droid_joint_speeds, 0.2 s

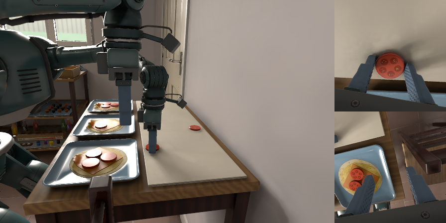R joints 128 62 -107 112 -68 100 -131, 388 -285 183, 0 0 -100, 0 -100 0, 51. L joints 99 -9 -106 66 106 -78 62, 462 -110 20, 0 0 -100, -17 -99 0, 47. Torso joints 265. Base. Camera 398 -662 310, 18 93 -31, 98 -18 3

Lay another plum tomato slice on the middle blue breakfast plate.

[0.00, 0.00, 0.00, 0.00, 0.00, 0.00, 0.00, 0.54, 0.00, 0.00, 0.00, 0.00, 0.00, 0.00, 0.00, 0.62, 0.000, 0.000, 0.000, 0.00]
